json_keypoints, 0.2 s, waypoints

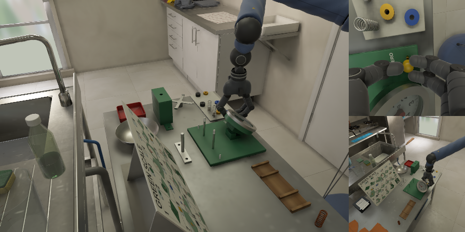R 643 -359 48, -1 0 -100, -98 21 1, 8, tips 0 -17 158, 15 13 160, -15 14 160. Base. Camera 1149 414 650, -25 -79 -55, -95 32 -3
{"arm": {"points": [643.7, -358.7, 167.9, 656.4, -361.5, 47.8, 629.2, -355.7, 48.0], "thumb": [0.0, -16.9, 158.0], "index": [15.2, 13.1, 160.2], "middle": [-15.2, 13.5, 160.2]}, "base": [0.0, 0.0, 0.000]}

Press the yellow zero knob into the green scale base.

{"arm": {"points": [642.3, -367.4, 151.9, 651.9, -369.0, 31.9, 632.4, -364.6, 31.9], "thumb": [0.0, -13.8, 156.7], "index": [15.2, 10.5, 158.6], "middle": [-15.2, 10.6, 158.5]}, "base": [0.0, 0.1, 0.001]}
